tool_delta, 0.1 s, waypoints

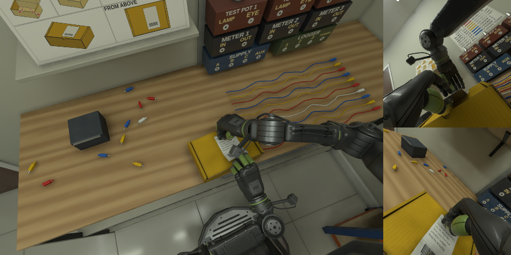R 102 655 269, -9 99 -5, -63 -1 78, 0, tips 13 48 122, 20 51 125, 4 51 124, -12 51 121, -28 53 109. L 147 642 195, -36 46 81, 19 89 -41, 7, tips 15 -36 124, 22 -58 125, 6 -58 125, -10 -43 56, -22 -41 51. Base. Camera 1539, -1 90 43, 100 1 0

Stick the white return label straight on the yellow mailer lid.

R497498508502499501501t503517491i500489496m500497499r500500500l500500500 L500500500500500500498t500498500i501501500m500501500r500500500l501501501 B501499500
